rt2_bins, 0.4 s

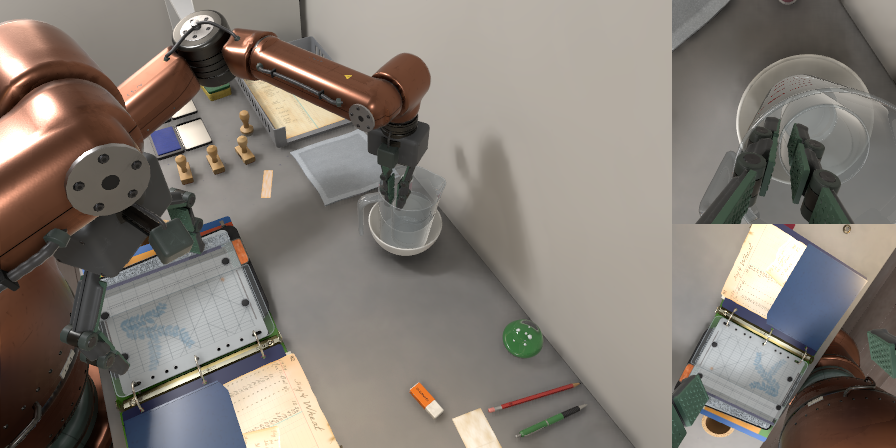R 505 74 403, 0 0 -100, 0 -100 0, 138. L 657 551 123, 4 1 -100, 98 -17 4, 12. Camera 779 -123 870, -22 59 -77, 94 33 -1

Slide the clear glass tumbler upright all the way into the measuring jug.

0 128 128 128 128 128 128 0 128 127 146 128 128 128 233
